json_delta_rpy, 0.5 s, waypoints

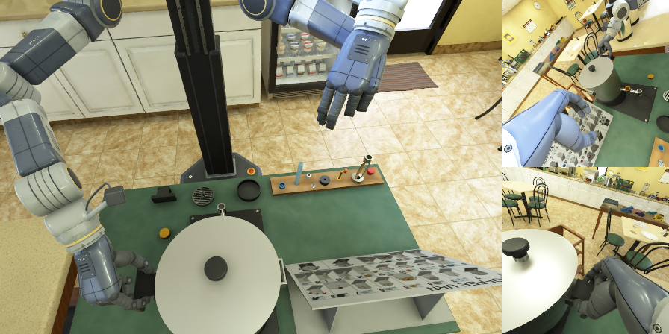R 701 -82 280, 0 42 -91, 100 0 0, 22, tips 15 21 124, 15 70 125, 7 45 63, -10 43 56, -22 42 51. L 476 295 471, 0 0 -100, -83 56 0, 36, tips 15 -21 124, 24 -72 126, 6 -72 125, -10 -40 66, -21 -39 60. Base. Camera 830 113 807, -59 4 -81, 10 100 -2

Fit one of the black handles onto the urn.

{"right": {"position": {"x": 0.0, "y": -0.4, "z": -8.2}, "grip": 0.07, "thumb": {"thumb_x": 1.1, "thumb_y": 15.7, "thumb_z": -3.1}, "index": {"index_x": 1.9, "index_y": -14.7, "index_z": -3.4}, "middle": {"middle_x": 0.0, "middle_y": 0.0, "middle_z": -0.1}, "ring": {"ring_x": -0.2, "ring_y": 0.3, "ring_z": -0.3}, "little": {"little_x": 0.4, "little_y": 0.0, "little_z": 0.1}}, "left": {"position": {"x": 0.1, "y": 0.2, "z": -0.1}, "thumb": {"thumb_x": 0.1, "thumb_y": 0.0, "thumb_z": 0.0}, "index": {"index_x": -0.1, "index_y": 0.3, "index_z": 0.0}, "middle": {"middle_x": 0.0, "middle_y": 0.2, "middle_z": -0.1}, "ring": {"ring_x": 0.0, "ring_y": 0.1, "ring_z": -0.1}, "little": {"little_x": 0.2, "little_y": -0.1, "little_z": 0.0}}, "base": {"forward": 0.0, "left": 0.1, "turn_left": 0.0}}
